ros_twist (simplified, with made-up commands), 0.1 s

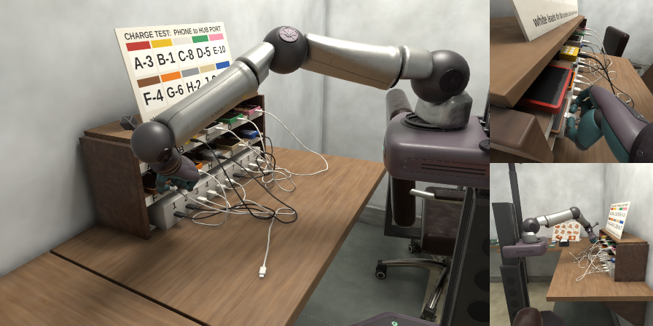R 616 286 106, 48 -12 -87, -23 -97 0, 2, tips 16 35 107, 19 57 108, 6 46 63, -10 43 56, -22 42 51. Base. Camera 111 922 479, 40 -84 -37, -91 -41 -5

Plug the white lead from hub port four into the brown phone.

twist: {linear: {x: -0.028, y: 0.011, z: -0.002}, angular: {x: 0.00, y: 0.00, z: 0.00}}
gripper: {position: 0.000}
thumb: {thumb_x: 0.000, thumb_y: 0.000, thumb_z: 0.000}
index: {index_x: 0.000, index_y: 0.000, index_z: 0.000}
middle: {middle_x: 0.000, middle_y: 0.000, middle_z: 0.000}
ring: {ring_x: 0.000, ring_y: 0.000, ring_z: 0.000}
little: {little_x: 0.000, little_y: 0.000, little_z: 0.000}
cmd_vel: {linear: {x: 0.000, y: 0.000}, angular: {z: 0.00}}
